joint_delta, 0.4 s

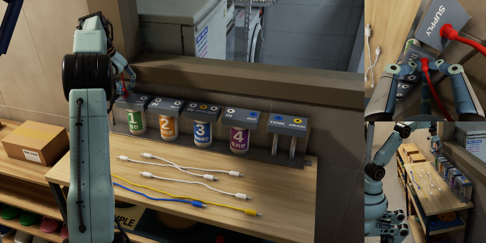R joints -32 27 57 -20 76 34, 582 262 177, 24 -10 -97, 97 2 24, 18, tips 0 -17 145, 13 9 145, -15 10 145. Torso joints 53. Base. Camera -277 -303 718, 76 31 -57, 34 -94 -5

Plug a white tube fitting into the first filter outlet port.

R493445551504525547506t500497501i504502501m499500501 B500500500
